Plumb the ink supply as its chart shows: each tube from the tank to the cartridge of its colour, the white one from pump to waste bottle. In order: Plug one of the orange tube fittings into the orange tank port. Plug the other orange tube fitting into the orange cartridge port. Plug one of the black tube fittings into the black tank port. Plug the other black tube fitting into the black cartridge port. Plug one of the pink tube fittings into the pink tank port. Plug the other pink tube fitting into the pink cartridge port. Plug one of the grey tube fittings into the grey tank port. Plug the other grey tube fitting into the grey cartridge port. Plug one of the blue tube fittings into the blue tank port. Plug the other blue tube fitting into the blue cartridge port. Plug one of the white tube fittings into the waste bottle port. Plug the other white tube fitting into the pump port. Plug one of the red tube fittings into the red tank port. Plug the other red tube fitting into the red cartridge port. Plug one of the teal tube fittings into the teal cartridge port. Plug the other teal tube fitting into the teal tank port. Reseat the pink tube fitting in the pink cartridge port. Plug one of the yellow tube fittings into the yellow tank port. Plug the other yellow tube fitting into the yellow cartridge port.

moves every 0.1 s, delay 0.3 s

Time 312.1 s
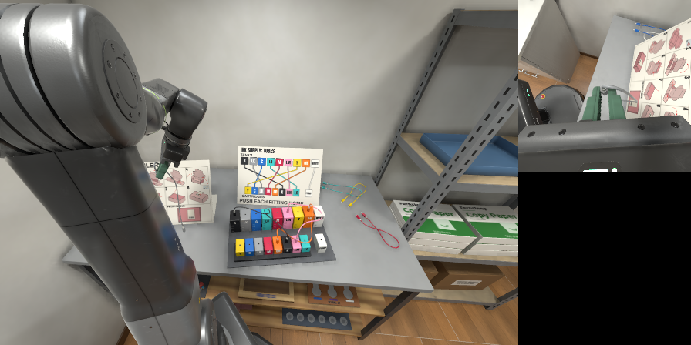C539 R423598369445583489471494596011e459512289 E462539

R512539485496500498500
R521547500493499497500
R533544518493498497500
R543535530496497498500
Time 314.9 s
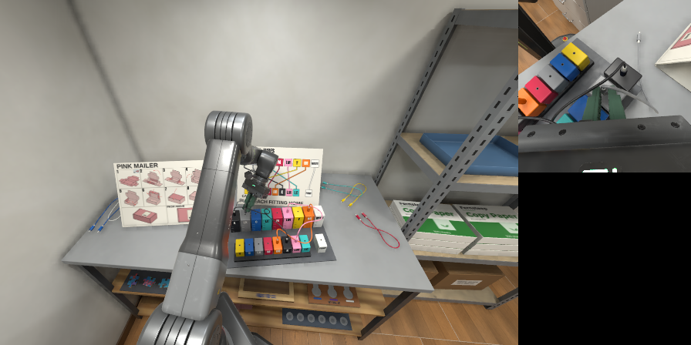C539 R485668393458577453425499566011e481558360 E462539

R499500499499500501500
R499502499
R499505499
R500507499
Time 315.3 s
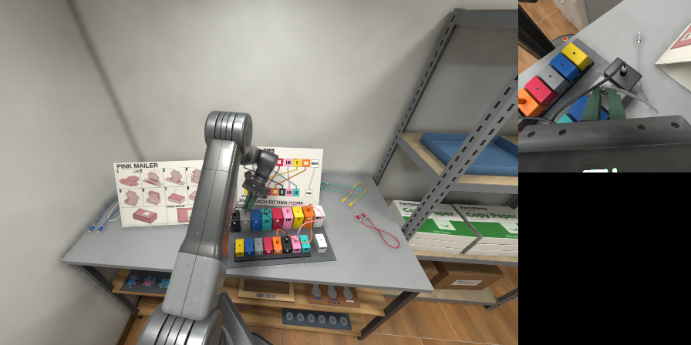C539 R485668393458577452425499566011e481559360 E462539

R500509499
R500510499
R500510499
R499509498
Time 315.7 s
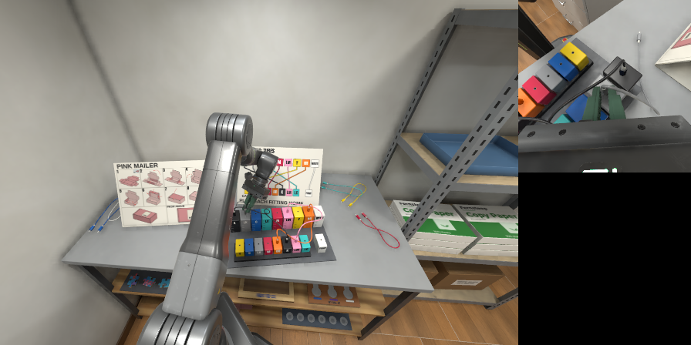C539 R484671394457576452425499566010e481561362 E462539

hold
hold
R500502499
R500498499
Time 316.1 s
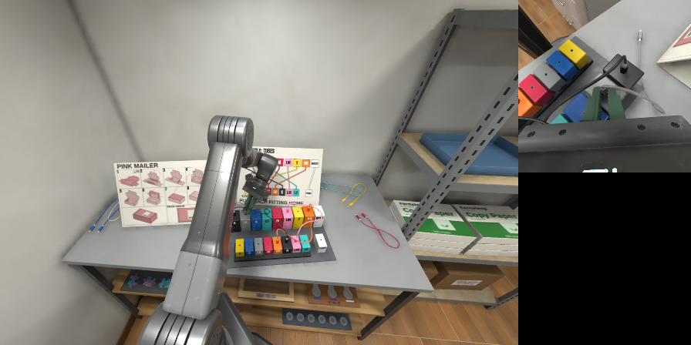C539 R485672394456576451425499566010e481562363 E462539

R500497499
hold
hold
hold
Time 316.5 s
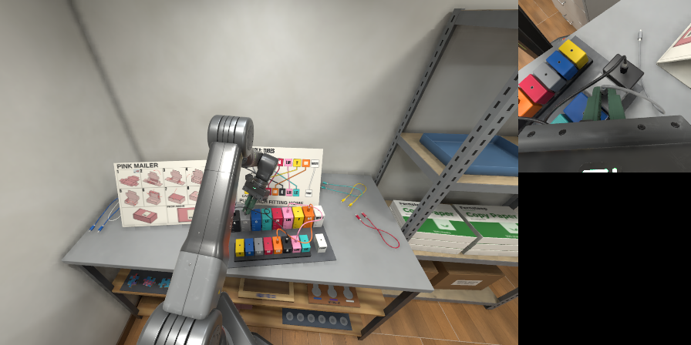C539 R485672394457576451425499566010e481562362 E462539

R500497499500500500511
hold
hold
hold
